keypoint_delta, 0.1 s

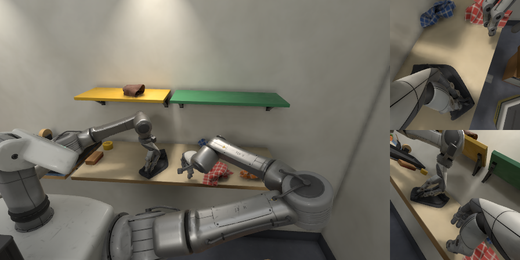R -27 553 743, -9 95 29, -30 -31 90, 38, tips 14 24 134, 25 78 136, 6 78 135, -11 79 131. L -221 592 807, -29 87 -40, -51 -50 -70, 0, tips 17 -41 136, 26 -55 136, 9 -55 137, -12 -51 132. Base. Camera 622, 1 42 91, 100 -2 0

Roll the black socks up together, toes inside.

R500500500499499504502502496t500501500i500500500m500500500 L499498498502503502507506509t505464484i494516492m497510495r500496500 B500500500
